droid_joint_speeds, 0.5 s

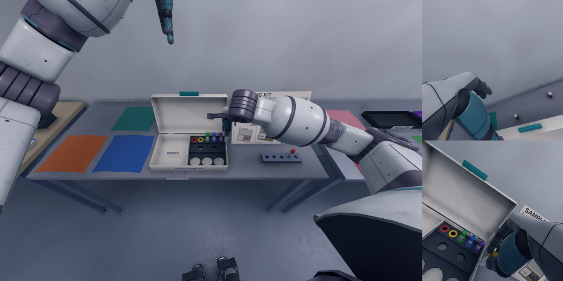R joints 58 54 -55 132 34 -96 75, 567 -203 188, 0 0 -100, 97 -24 -1, 8, tips 21 42 153, 30 69 154, 6 72 154. L joints 99 17 -55 85 49 -104 51, 786 -22 531, 0 0 -100, -100 0 0, 119, tips 22 14 152, 30 -130 154, 6 -130 154. Torso joints 549. Base. Head -14 50. Camera 130 -19 674, 62 -15 -77, -24 -97 0

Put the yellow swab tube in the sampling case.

[0.16, -0.48, -0.15, -0.29, -0.14, -0.18, 0.03, 1.00, 0.001, 0.003, -0.001, 0.000, 0.000, 0.000, 0.000, 0.000, 0.000, 0.00, 0.00, 0.00, -0.01, 0.00, 0.00, 0.00, 0.00, 0.000, 0.000, 0.000, 0.000, 0.000, 0.000, 0.000, 0.000, 0.000, -0.001, 0.000, 0.000, 0.000, 0.00, 0.00]
